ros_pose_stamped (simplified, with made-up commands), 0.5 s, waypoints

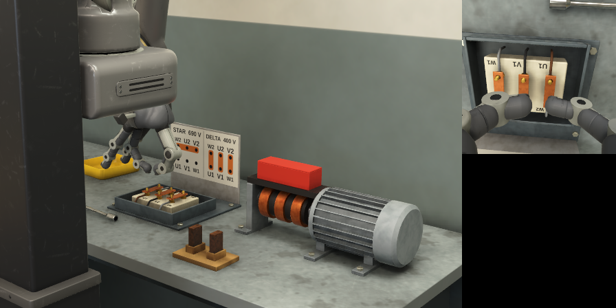R 450 278 90, 0 -6 -100, -1 100 -6, 13, tips 0 -20 158, 30 121 159, 0 17 160, -30 121 159. Base. Camera -714 -910 573, 74 62 -26, 64 -77 1
pose: {position: {x: 0.4498, y: 0.2783, z: 0.0905}, orientation: {x: 0.004, y: -1.000, z: 0.029, w: 0.001}}
gripper: {position: 0.0131}
thumb: {thumb_x: 0.0000, thumb_y: -0.0197, thumb_z: 0.1581}
index: {index_x: 0.0303, index_y: 0.1214, index_z: 0.1594}
middle: {middle_x: 0.0000, middle_y: 0.0167, middle_z: 0.1603}
ring: {ring_x: -0.0303, ring_y: 0.1211, ring_z: 0.1594}
base: {forward: 0.0000, left: 0.0000, turn_left: 0.000}

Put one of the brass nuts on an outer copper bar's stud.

pose: {position: {x: 0.4792, y: 0.1653, z: 0.1717}, orientation: {x: 0.001, y: -1.000, z: 0.021, w: 0.002}}
gripper: {position: 0.0126}
thumb: {thumb_x: 0.0000, thumb_y: -0.0187, thumb_z: 0.1581}
index: {index_x: 0.0303, index_y: 0.1255, index_z: 0.1562}
middle: {middle_x: 0.0000, middle_y: 0.0169, middle_z: 0.1602}
ring: {ring_x: -0.0303, ring_y: 0.1241, ring_z: 0.1574}
